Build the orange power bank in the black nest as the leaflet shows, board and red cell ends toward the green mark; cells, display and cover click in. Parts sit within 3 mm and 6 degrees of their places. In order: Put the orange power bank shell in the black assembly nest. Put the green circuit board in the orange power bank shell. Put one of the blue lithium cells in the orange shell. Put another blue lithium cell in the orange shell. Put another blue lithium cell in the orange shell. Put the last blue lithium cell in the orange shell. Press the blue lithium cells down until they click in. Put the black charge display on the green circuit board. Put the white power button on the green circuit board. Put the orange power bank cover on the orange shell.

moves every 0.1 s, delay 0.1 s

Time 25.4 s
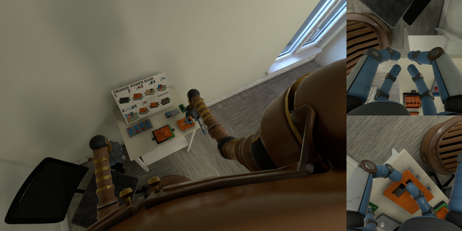C561 R541761382512597480414500448021t500480663i645500659m500520663r355500658e564668299 L406743309500600500405500531030t500525678i525500679m500475679r476500679e440673210

R518500493499494499500r501499500
R518500493499493499500
R518500493499493499500
R516500493499494499500r501500500
R512500494499496499500r501500500
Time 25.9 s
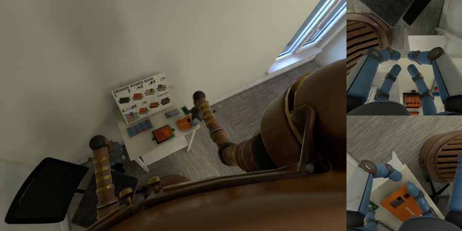C560 R550761380514597482421500439021t500480663i645500659m500520663r357500660e564670294 L406743309500600500405500531030t500525678i525500679m500475679r476500679e440673210

R508500495498498498500r500500499
R504501497498499498500r497500496
R501495498r497500496
R501485497r496500495
R500483498r491500491
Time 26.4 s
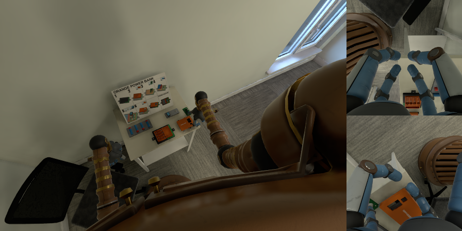C561 R552759379515597482423500436021t500480663i645500659m500520663r360500663e563670291 L406744309500600500405500531030t500525678i525500679m500475679r476500679e440673210

R499491498r493500494
Rr497500498
R500499499r496500496
Rr498500498
R497498503501500501500
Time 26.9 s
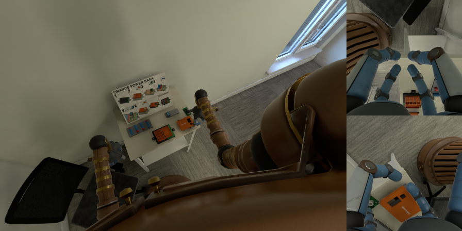C561 R552756379516597481423500436021t500480663i644500659m500520663r355500658e563670291 L406743309500600500405500531030t500525678i525500679m500475679r476500679e440673210

R490496511502501502500
R483494520504503503500
R477494529505504504500
R472497535506505505500
R470499538507505505500
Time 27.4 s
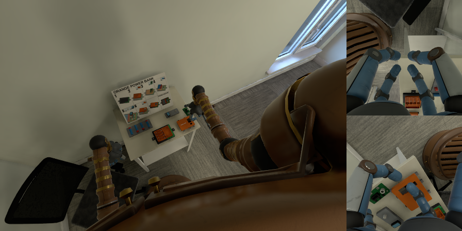C560 R544754390510599487420500440021t500480663i644500659m500520663r354500657e566668299 L406743309500600500405500531030t500525678i525500679m500475679r476500679e440673210

R470503536508505505500
R472506534508505506500e499488528
R477507528507504505500
R484507520506503504500
R490505511
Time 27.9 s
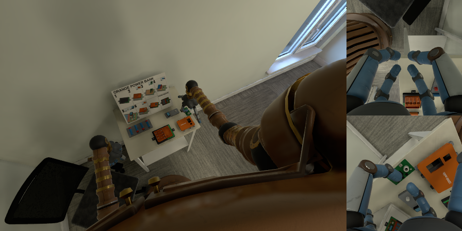C561 R529758408502600497415500447021t500480663i644500659m500520663r354500657e565661315 L406744308500600500405500531030t500525678i525500679m500475679r476500679e440673209

R496501504502501501500
hold
hold
hold
R500509499
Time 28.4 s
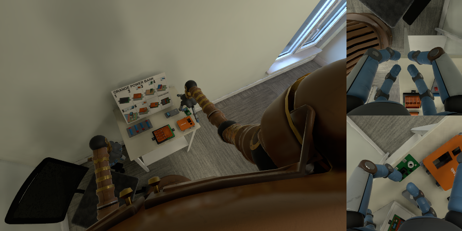C561 R527759411500600500414500449021t500480663i644500659m500520663r354500657e564660318 L406744308500600500405500531030t500525678i525500679m500475679r476500679e440673210

R500518499
R500519499
R500516499
R500513499
R500510499
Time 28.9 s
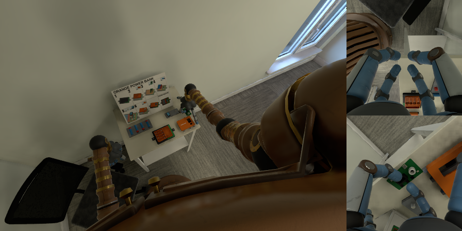C561 R527768411500600499414500449021t500480663i644500659m500520663r354500657e563659320 L406744308500600500405500531030t500525678i525500679m500475679r476500679e440673209

hold
R500500499
R500500498
hold
Rt500503500m500498500
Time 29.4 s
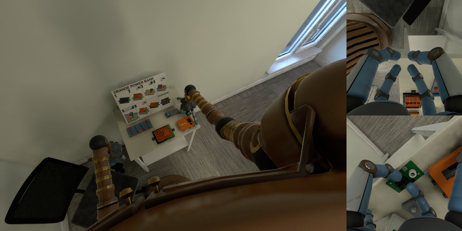C561 R527770411500600500414500449021t500480663i644500659m500520662r354500657e562659321 L406744308500600500405500531030t500525678i525500679m500475679r476500679e440673210

Rt500505500m500496500
Rt500505500m500496501
Rt500499500m500496501
Rt500498500m500496501
Rt500502499m500500499r501500501
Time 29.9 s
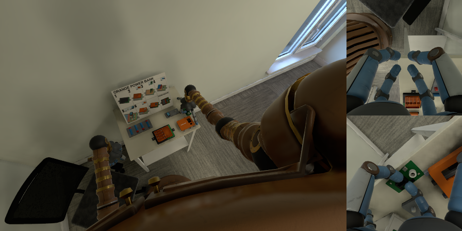C561 R527770411500600500414500449013t500482663i644500659m500514663r354500657e562659321 L406744308500600500405500531030t500525678i525500679m500475679r476500679e440673210

Rt500506497i499500500m500499498r504500504
Ri495500504m500498498r507500506
Ri493500506r507500506
R500496499i495500504m500496498r508500506
R500492499i497500502r508500506
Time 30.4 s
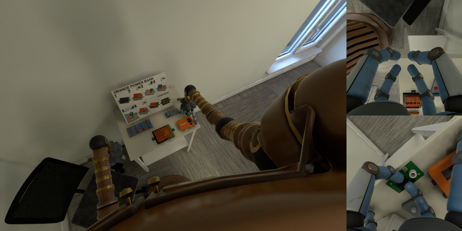C561 R527769411500600500414500448011t500485662i636500666m500515662r362500664e562659321 L406744308500600500405500531030t500525678i525500679m500475679r476500679e440673210

R500481499i497500502r508500506
R499471497t500502499i497500502r508500505
R493465491i496500503m500495497r506500504
R486466482500500500500
R476476471500501500500i498500501r504500502
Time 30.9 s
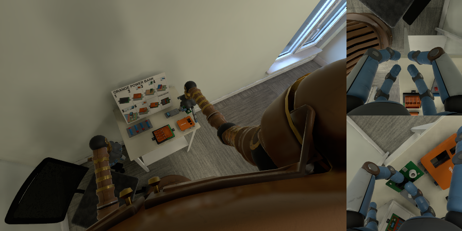C561 R525756409500600501414500449010t500485662i631500669m500515662r372500671e564662315 L406744308500600500405500531030t500525678i525500679m500475679r476500679e440673209

R467488461500502500500i501500499r503500501
R462497455499502500500e485513469
R460502453499502500500i498500501r504500502e483512469
R460506452499502499500e479511468
R460509452500502499500e478508468
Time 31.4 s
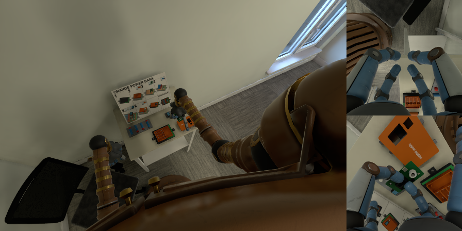C561 R504752384500600500412500452010t500485663i629500671m500515662r377500674e554671293 L406743309500600500405500531030t500525678i525500679m500475679r476500679e440673210

R461512453500502500500i496500502
R465514457
R472512466500501500500i496500502
R481508476i496500502
R491504488499501500500
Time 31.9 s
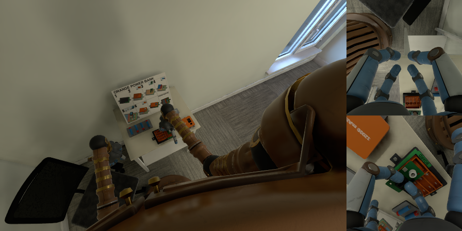C560 R487759364500600501411500455010t500485663i624500673m500515662r379500674e545673278 L406744309500600500405500531030t500525678i525500679m500475679r476500679e440673210

R498501496
hold
hold
L500499499
hold
